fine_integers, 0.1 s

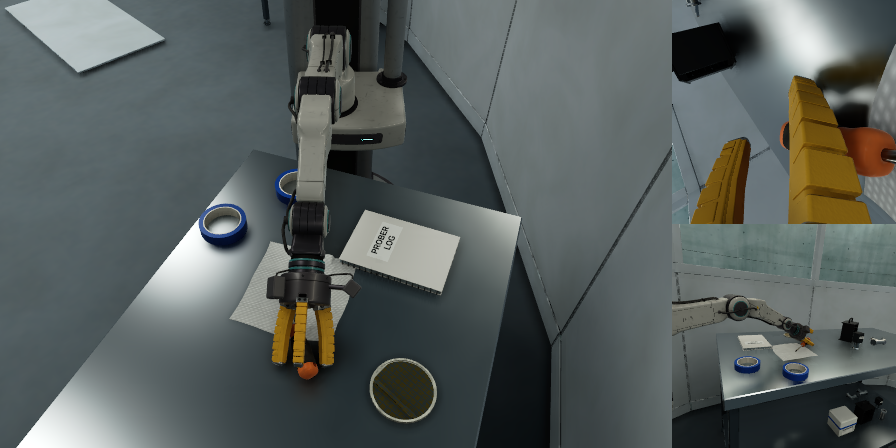R 862 -18 791, 88 -2 -47, -47 1 -88, 68. Camera 1259 60 1560, -68 -3 -73, -3 100 -1
86161,-1768,79134,-15477,15785,-9513,6753

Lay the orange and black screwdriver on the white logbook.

86151,-1774,79156,-15471,15769,-9500,2767
